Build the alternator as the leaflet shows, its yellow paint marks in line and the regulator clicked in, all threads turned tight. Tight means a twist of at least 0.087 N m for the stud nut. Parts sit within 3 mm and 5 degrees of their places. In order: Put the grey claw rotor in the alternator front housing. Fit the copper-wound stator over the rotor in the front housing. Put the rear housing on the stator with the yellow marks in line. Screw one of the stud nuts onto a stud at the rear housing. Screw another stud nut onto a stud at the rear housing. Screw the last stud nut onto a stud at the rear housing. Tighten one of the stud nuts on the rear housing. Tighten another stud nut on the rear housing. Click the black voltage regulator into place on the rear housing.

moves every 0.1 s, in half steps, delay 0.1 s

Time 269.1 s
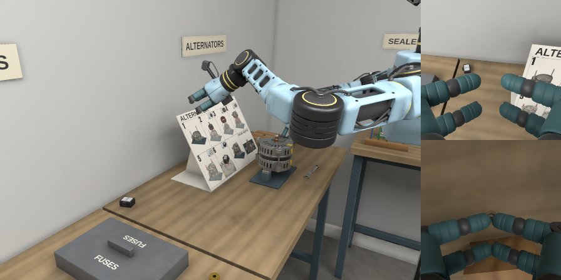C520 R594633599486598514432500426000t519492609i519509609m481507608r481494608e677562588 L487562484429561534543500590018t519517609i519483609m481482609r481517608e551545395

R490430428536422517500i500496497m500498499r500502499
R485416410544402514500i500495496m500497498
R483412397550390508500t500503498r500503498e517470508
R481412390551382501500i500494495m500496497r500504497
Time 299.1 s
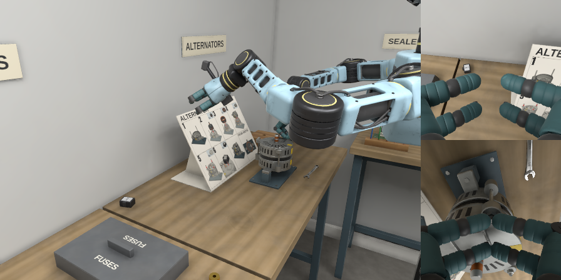C520 R577610542487598488566500425000t519492609i519509609m481506608r481494608e650548586 L487562484429561534543500590018t519517609i519483609m481482609r481517608e551545395

R495502517500610500500i500493496m500495497r500505497e496496499
R497502521501634501500t500505497
R499504521501642501500i500492495m500494496r500506496
R504504522500644503500t500506496r500506495
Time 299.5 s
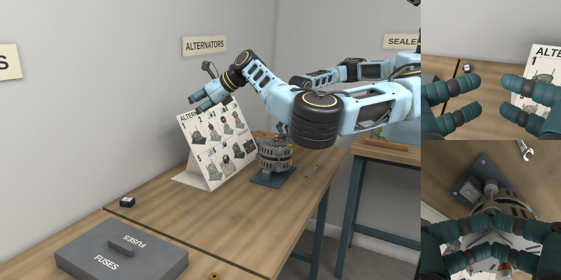C520 R575610545483599500503501400000t519492609i519509609m481506608r481495608e649547585 L487562484429561534543500590018t519517609i519483609m481482609r481517608e551545395

R508504521499644501500i500491494m500493495r500507495
R512504519499644501500e483512489
R516504518500644500500t500507495i500490493m500492494r500508494e483510489
R519504515501644501500e483510489
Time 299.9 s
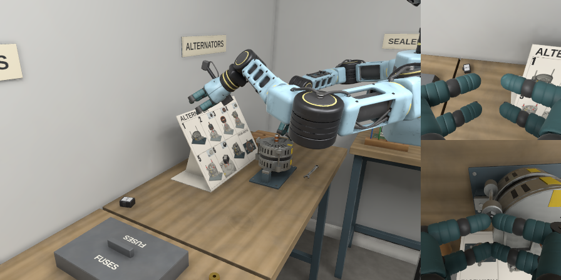C520 R577610548487599511436500423000t519492609i519509609m481506608r481495608e648549584 L487562484429561534543500590018t519517609i519483609m481482609r481517608e551545395

R520504510501630501500i500489492m500491493r500509493e481512488
R516504506501604501500
R513504504501574501500t500508494i500487491m500490492r500510492
R509504502501550501500
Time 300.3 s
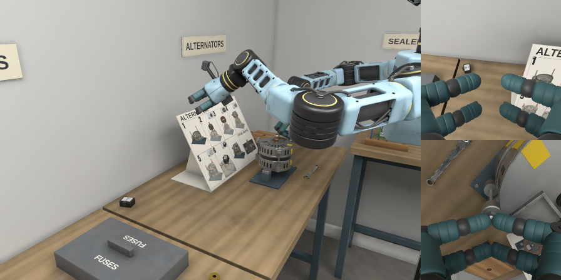C520 R580610550498599517401500488000t519492609i519509609m481505608r481495608e645551583 L487562484429561534543500590018t519517609i519483609m481482609r481517608e551545395

R507504501501536501500t500509493i500487490m500490491r500511491
R506504503501530499500
R506504503501528499500t500510492i500485488m500489490r500511490
R504504501500526500500
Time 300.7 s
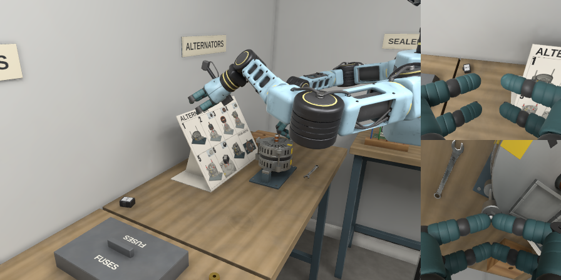C520 R581610550501599517400500507000t519492609i519509609m481505607r481495608e644552582 L487562484429561534543500590018t519517609i519483609m481482609r481517608e551545395

R504504501501526501500m500488490r500512489
R504504501501524501500t500511491i500484487m500487489r500513489
R504504501503524500500
R504504501501522499500i500483486m500487488r500514488
